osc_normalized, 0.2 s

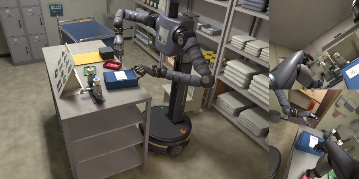R 414 -107 1028, -9 5 -99, 42 91 0, 73, tips 15 3 124, 21 91 125, 4 91 125, -12 91 122, -28 93 108. L 453 192 996, 90 -13 -41, -40 5 -91, 49, tips 15 -3 124, 15 -91 125, 6 -44 74, -10 -40 66, -21 -39 60. Base. Camera 1022 1409 1748, -36 -76 -55, -91 42 2

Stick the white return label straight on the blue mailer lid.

[-0.038, -0.064, 0.029, 0.000, 0.000, 0.000, -0.52, 0.000, 0.000, 0.000, 0.000, 0.000, 0.000, 0.000, 0.000, 0.000, 0.000, 0.000, 0.000, 0.000, 0.000, 0.000, 0.000, 0.000, 0.000, 0.000, 0.000, 0.000, -0.02, 0.000, 0.000, 0.000, 0.000, 0.000, 0.000, 0.000, 0.000, 0.000, 0.000, 0.000, 0.000, 0.000, 0.000, 0.000, 0.000, 0.000, 0.000]
